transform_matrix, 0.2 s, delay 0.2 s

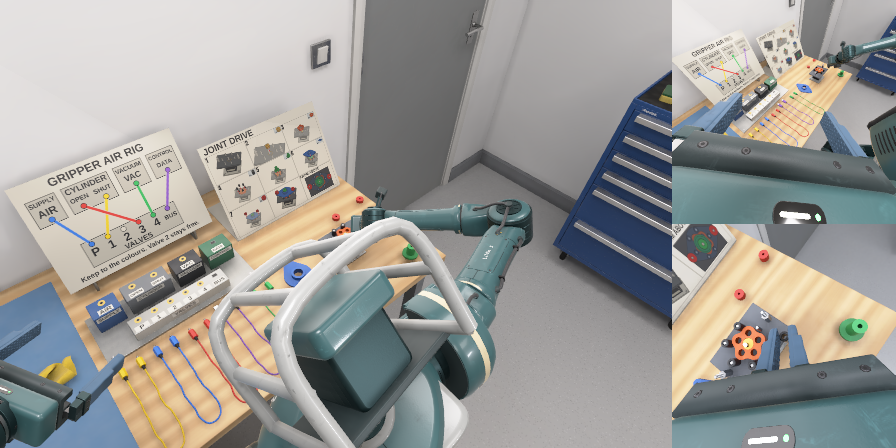R 477 -480 916, 47 -44 -77, -68 -73 1, 13. L 317 238 1285, 57 -69 -43, -81 -54 -21, 110. Base. Camera -119 167 1818, 53 -46 -71, -64 -77 2
right matrix: 0.569 -0.678 0.465 0.477 -0.517 -0.735 -0.439 -0.480 0.640 0.009 -0.769 0.916; gripper: 0.013
left matrix: 0.093 -0.814 0.573 0.317 -0.471 -0.543 -0.695 0.238 0.877 -0.206 -0.434 1.285; gripper: 0.110
base: 0.000 0.000 0.000

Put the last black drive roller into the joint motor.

right matrix: 0.452 -0.813 0.367 0.526 -0.619 -0.582 -0.527 -0.466 0.642 0.011 -0.767 0.925; gripper: 0.000
